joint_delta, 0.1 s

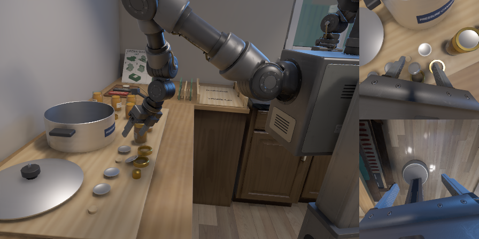R joints 140 28 -97 131 -71 43 -162, 352 -160 336, 0 0 -100, 0 -100 0, 110. L joints -10 126 -37 138 -38 -34 -17, 277 612 116, 22 45 -86, 60 -76 -24, 70. Torso joints 747. Base. Camera -547 598 508, 91 -17 -37, -16 -99 7

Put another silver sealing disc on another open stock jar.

R499499499500500498500500 L438465476538514315714500 B500500500
